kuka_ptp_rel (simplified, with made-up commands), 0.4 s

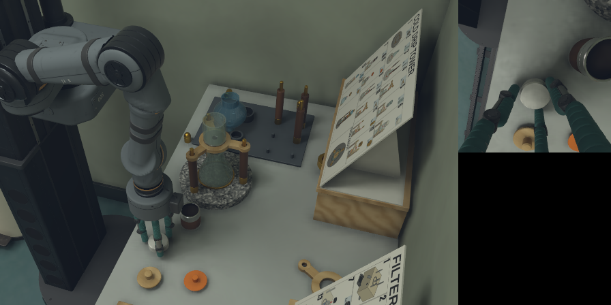R joints 84 -79 61 129 4 -12 26, 337 -179 782, 0 0 -100, 48 88 0, 52. Torso joints 828. Camera 726 -842 1852, -21 67 -72, 95 30 0

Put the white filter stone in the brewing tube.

PTP_REL {A1 -0.12, A2 0.00, A3 -1.84, A4 1.16, A5 -0.10, A6 0.76, A7 -0.16}
GRIP(44.4)
